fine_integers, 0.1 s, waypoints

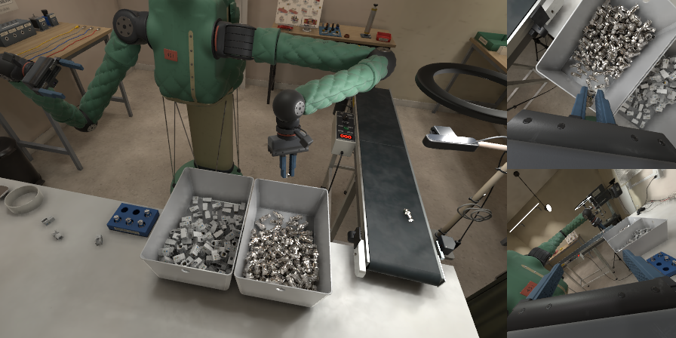R 527 -211 391, -1 100 -7, 92 -2 -39, 110. L 598 532 241, 25 15 -96, 47 -88 -2, 16. Base. Camera 1195 532 822, -70 -13 -70, -22 97 5
52685,-21105,39084,-14272,-9578,-8795,11000,59754,53194,24104,-29338,-7255,-4369,1624,0,0,0

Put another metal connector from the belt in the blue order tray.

52636,-21134,39099,-14262,-9581,-8811,11000,61618,47782,23478,-29291,-6745,-5503,40,-40,53,1
